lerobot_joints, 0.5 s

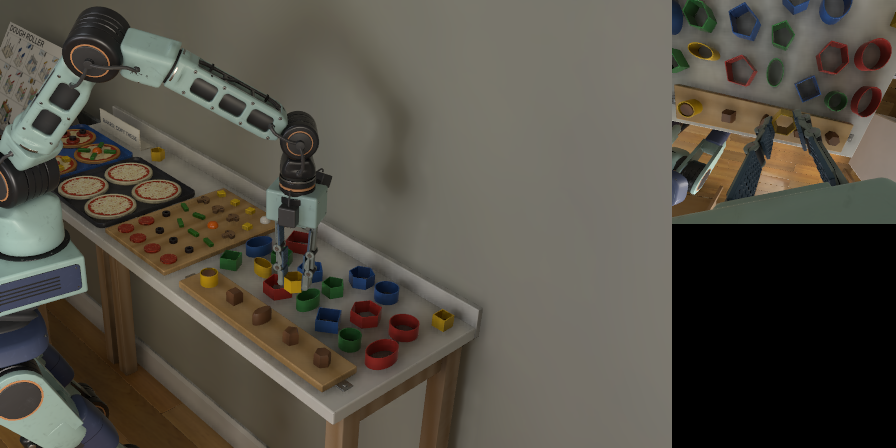R joints 69 34 34 93 -20 60 -66, 403 -362 117, 1 1 -100, 60 -80 0, 33. Torso joints 366. Base. Camera -334 -1490 968, 52 71 -48, 82 -57 5
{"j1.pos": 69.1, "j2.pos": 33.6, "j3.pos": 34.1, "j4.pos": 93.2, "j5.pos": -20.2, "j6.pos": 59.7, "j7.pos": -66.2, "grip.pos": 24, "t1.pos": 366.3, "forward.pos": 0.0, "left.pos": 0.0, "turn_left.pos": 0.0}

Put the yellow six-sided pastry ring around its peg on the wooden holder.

{"j1.pos": 73.0, "j2.pos": 45.4, "j3.pos": 32.3, "j4.pos": 75.7, "j5.pos": -24.2, "j6.pos": 65.7, "j7.pos": -76.5, "grip.pos": 20, "t1.pos": 365.0, "forward.pos": 0.0, "left.pos": 0.0, "turn_left.pos": 0.0}
